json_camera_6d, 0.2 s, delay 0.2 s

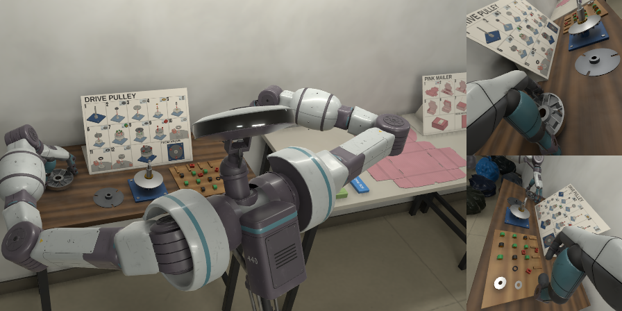R -7 -48 2058, -14 79 60, -98 -19 2, 21, tips 24 30 133, 25 87 135, 8 54 93. L -649 85 1953, -14 80 58, -58 41 -70, 119, tips 22 13 152, 30 -130 153, 6 -130 155. Camera 1326, 13 -80 -59
{"right": {"position": [-0.007, -0.048, 2.058], "rotation": [-0.130, 0.585, -0.801, -0.982, -0.187, 0.023], "gripper": 0.021, "thumb": [0.024, 0.030, 0.133], "index": [0.025, 0.087, 0.135], "middle": [0.008, 0.054, 0.093]}, "left": {"position": [-0.649, 0.085, 1.953], "rotation": [0.801, 0.436, -0.411, -0.583, 0.411, -0.701], "gripper": 0.119, "thumb": [0.022, 0.013, 0.152], "index": [0.030, -0.130, 0.153], "middle": [0.006, -0.130, 0.155]}}

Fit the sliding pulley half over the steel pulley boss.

{"right": {"position": [-0.007, -0.048, 2.058], "rotation": [-0.130, 0.585, -0.800, -0.982, -0.187, 0.023], "gripper": 0.021, "thumb": [0.024, 0.029, 0.133], "index": [0.025, 0.087, 0.135], "middle": [0.008, 0.054, 0.093]}, "left": {"position": [-0.649, 0.084, 1.953], "rotation": [0.801, 0.435, -0.411, -0.583, 0.411, -0.701], "gripper": 0.108, "thumb": [0.022, 0.006, 0.153], "index": [0.030, -0.121, 0.154], "middle": [0.006, -0.122, 0.155]}}
